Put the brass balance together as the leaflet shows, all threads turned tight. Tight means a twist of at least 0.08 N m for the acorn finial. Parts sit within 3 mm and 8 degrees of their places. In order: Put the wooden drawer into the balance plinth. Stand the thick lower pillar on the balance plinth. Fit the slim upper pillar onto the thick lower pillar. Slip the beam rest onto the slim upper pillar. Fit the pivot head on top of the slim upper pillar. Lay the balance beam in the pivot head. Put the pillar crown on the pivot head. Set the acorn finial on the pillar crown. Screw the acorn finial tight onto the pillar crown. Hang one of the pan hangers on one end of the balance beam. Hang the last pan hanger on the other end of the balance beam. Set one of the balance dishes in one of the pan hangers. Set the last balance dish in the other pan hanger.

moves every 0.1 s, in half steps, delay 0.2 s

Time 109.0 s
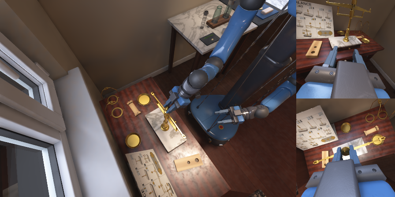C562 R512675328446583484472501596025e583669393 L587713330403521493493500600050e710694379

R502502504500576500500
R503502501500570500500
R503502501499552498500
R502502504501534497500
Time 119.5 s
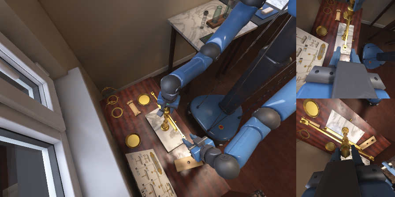C562 R513677329500600500598500481036e565637386 L535682293465574557585500552032e616658307

R500500500500390500500 L491522513
R500498500500390500500 L493518510
R501498502500390500500 L495514509
R501498502501390502500 L497508508
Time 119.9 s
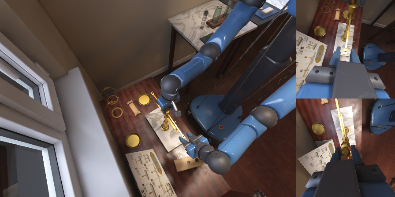C562 R513677329500600500586500552036e565638386 L532688296466574557586500551032e615659310

R500500500501390502500
R500500500500390500500 L500500500
R500498500502392499500
R500498500502392499500
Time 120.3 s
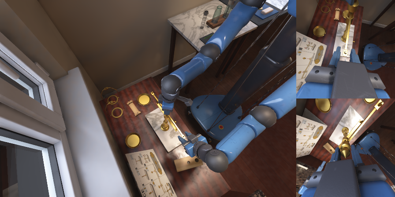C562 R513677329499600500518500598036e566638386 L531690298466574557586500551032e615660311

R502498499500390500500
R503500501500390500500
R501500502500390500500
R500498500500390500500
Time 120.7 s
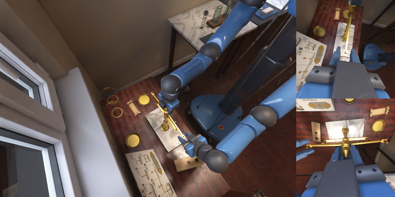C562 R513677329499600500439500580036e566638386 L531690297466574557586500551032e615660311

R500498500500390500500
R502498499500390500500
R500500500501392502500
R501500502501390502500
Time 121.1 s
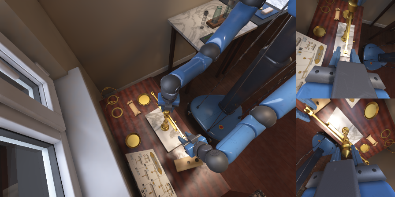C562 R513677329500600499400500497036e565638386 L531690297466574557586500551032e615660311

R503500501500390500500
R500498500500390500500
R500498500500390500500
R501498502500390500500
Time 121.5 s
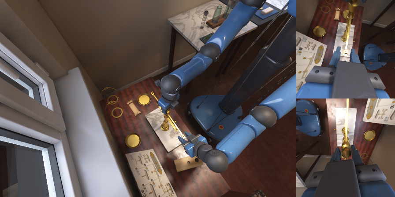C562 R513677329500600499435500424036e566638386 L531690297466574557586500551032e615660311

R501500502500390500500
R500500500500390500500
R500500500500390500500
R500500500500416500500
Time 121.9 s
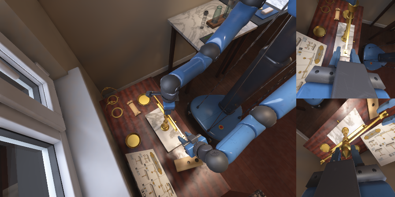C562 R513677329500600500513500401036e565638386 L531690297466574557586500551032e615660311

R500498500501460502500
hold
R503500501
hold
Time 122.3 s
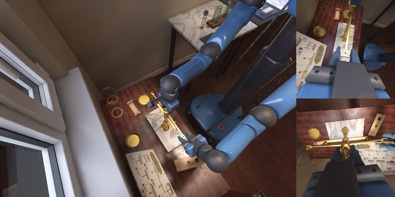C562 R513677329500600500559500419036e565637386 L531690297466574557586500551032e615660311

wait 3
R500500500 L500500500
hold
hold
R501500502500500500485 L500500500500500500468
hold
hold
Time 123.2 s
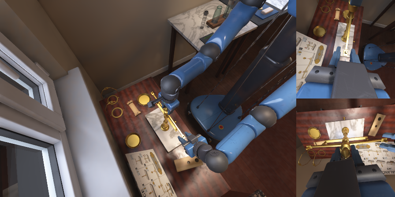C562 R513677329500600500559500419036e565637386 L531690297466574557586500551032e615660311

R500498500
hold
hold
hold
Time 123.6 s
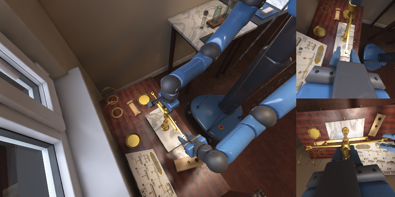C562 R513677329500600500559500419026e565638386 L531690297466574557586500551032e615660311

R500498500500500500494
R500498500500508500500
R500498500498546501500
R500498500498588501500
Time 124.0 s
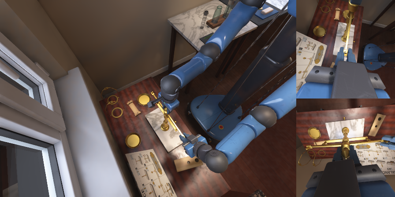C562 R513677329500600500559500419026e565637386 L531690297466574557586500551013e615660311

R501498502500606500500
R501498502500610500500
R500498500500610500500
R500498500500610500500
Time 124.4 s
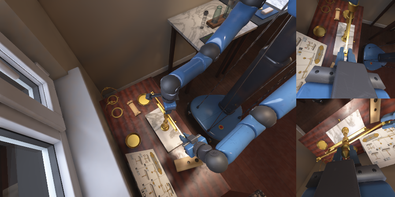C562 R513677329500600500507500400026e565638386 L531690297466574557586500551013e615660311

R501498502500610500500
R501498502500610500500
R501498502500610500500
R501498502500610500500
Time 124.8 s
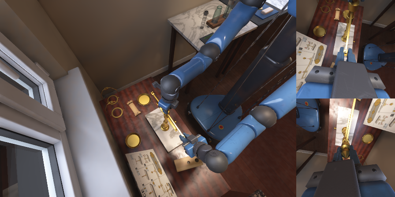C562 R513678329500600499430500428026e565638386 L531690297466574557586500551013e615660311

R501498502500610500500
R501498502500610500500
R501498502500610500500
R501498502500610500500
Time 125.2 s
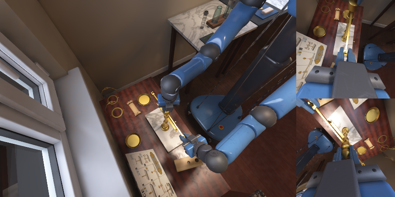C562 R513678329500600499400500504026e565638386 L531690297466574558586500551013e615660311

R501498502500608500500
R503498501500610500500
R503498501500610500500
R500498500500610500500
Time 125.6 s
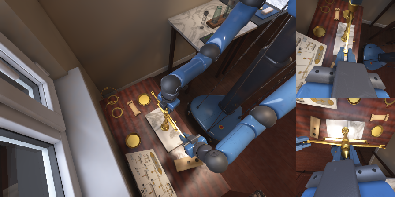C562 R513678329499600500429500570026e566638386 L531690297466574558586500551013e615660311

R500498500500610500500 L501498502
R501498502498610501500
R503498501498610501500
R503498501499610498500
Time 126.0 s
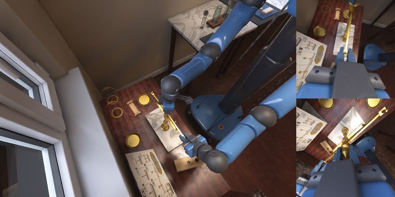C562 R513678329499600501505500600026e566637386 L531690297466574557586500551013e615660311

R502498499499608498500
R500498500500610500500
R501498502500610500500
R503498501498610501500
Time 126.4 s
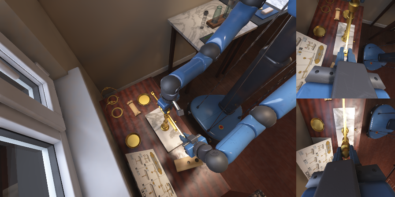C562 R513678329500600501583500555026e565637386 L531690297466574557586500552013e615660311

R503498501498610501500
R502496499500602500500
R500496500500562500500
R500498500500522500500
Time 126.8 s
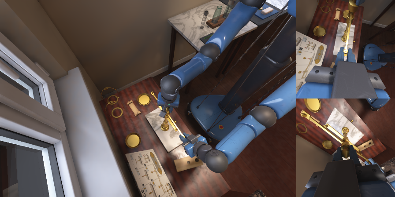C562 R513678329500600500597500474026e565638386 L531690297466574557586500552013e615660311

hold
hold
R501496502500500500510
hold
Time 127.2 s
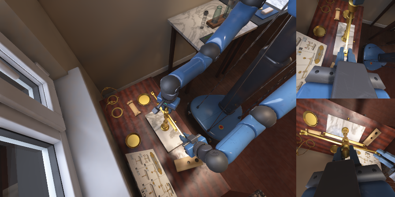C562 R513678329500600500586500448026e565637386 L531690297466574557586500552013e615660311

hold
hold
hold
hold
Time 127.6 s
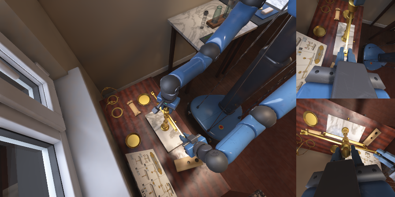C562 R513677329500600500586500448036e565637386 L531690297466574557586500552013e615660311

R502500499500492500500
R500500500500452500500
R500500500500410500500
R501500502500394500500
R501500502500390500500
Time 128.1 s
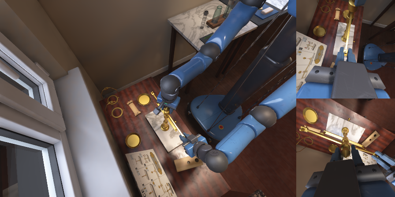C562 R513677329500600500593500463036e565637386 L531690297466574557586500552013e615660311

R500498500501388502500
R502498499500388500500
R503500501500388500500
R501500502500390500500
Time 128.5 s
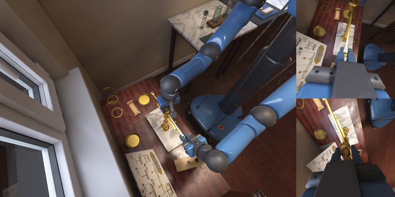C562 R513677329500600501590500543036e565637386 L531690297466574557586500552013e615660311

R500500500500390500500
R500498500500388500500
R501498502500390500500
R501498502500390500500
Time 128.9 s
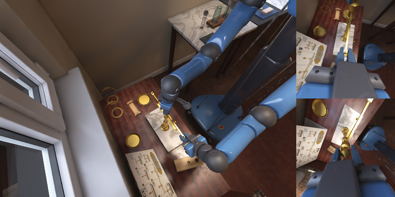C562 R513678329499600500527500596036e566638386 L531690297466574557586500552013e615660311

R500498500501390502500
R500498500501388502500
R502500499500388500500
R502500499502388499500
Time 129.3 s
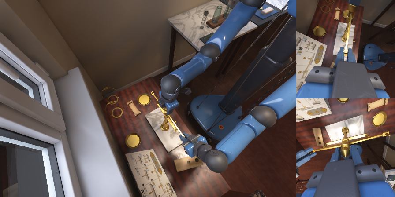C562 R513677329499600500455500589036e566639386 L531690297466574557586500552013e615660311

R501498502500390500500
R500498500500390500500
R501500502501388502500
R502498499501388502500
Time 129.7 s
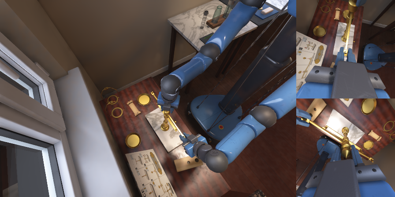C562 R513677329500600499401500515036e565638386 L531690297466574557586500552013e615660311

R502500499500390500500
R500498500500390500500
R501498502500388500500
R501498502500388500500
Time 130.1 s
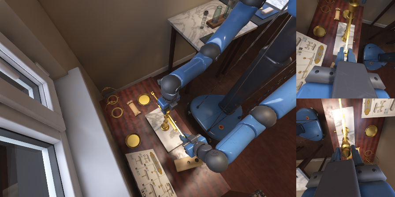C562 R513677329500600499424499435036e565638386 L531690297466575557586500552013e615660311

R501500502500390500500
R500500500501398502500
R500500500501436502500
R502498499500478500500
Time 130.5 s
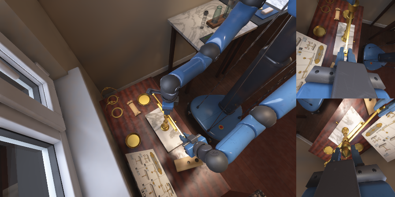C562 R513677329501600499498499400036e565638386 L531690297466574557586500552013e615660311

hold
R501500502500500500500
R501500502
R501500502500500500484
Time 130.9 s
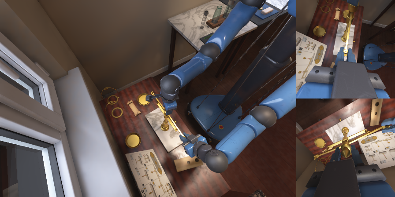C562 R513677329500600500527500404036e565637386 L531690297466574557586500552013e615660311

hold
hold
hold
hold
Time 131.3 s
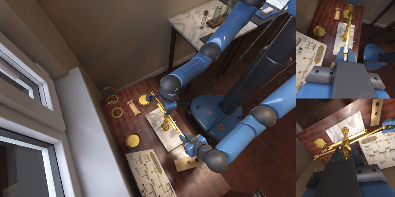C562 R513678329500600500527500404032e565638386 L531690297466574557586500552013e615660311

hold
R500498500500508500493
R500498500500548500500
R502498499500590500500
R502498499500606500500
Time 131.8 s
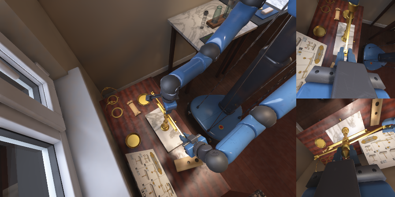C562 R513678329500600500524500403026e565638386 L531690297466574557586500552013e615660311

R500498500498610501500
R501498502498610501500
R501498502500610500500
R500498500500612500500
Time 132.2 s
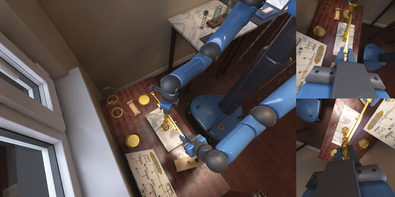C562 R513678329500600500461500408026e565638386 L531690297466574557586500551013e615660311

R500498500500612500500
R501498502500612500500
R501498502500612500500
R501498502500610500500
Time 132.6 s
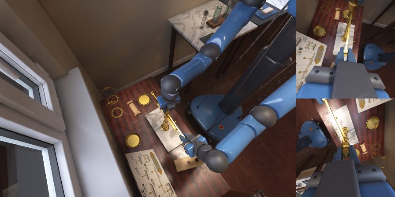C562 R513678329499600499405499468026e566638386 L531690297466575557586500551013e615660311

R501498502498610501500
R501498502498612501500
R503498501499612498500
R503498501499612498500
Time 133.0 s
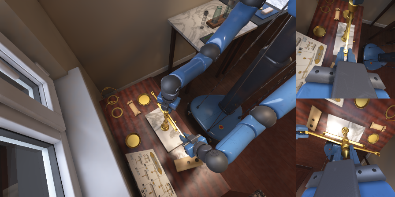C562 R513678329499600500419499559026e566639386 L531690297466574557586500551013e615660311

R501498502500612500500
R500498500500610500500
R502498499500610500500
R503498501500612500500
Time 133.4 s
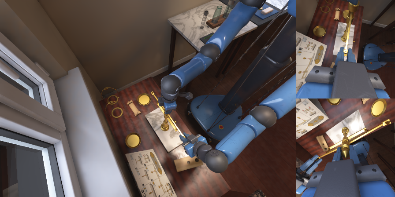C562 R513678329499600500492500600026e566638386 L531690297466574557586500551013e615660311

R503498501498612501500
R501498502498612501500
R501498502499610498500
R500496500499610498500
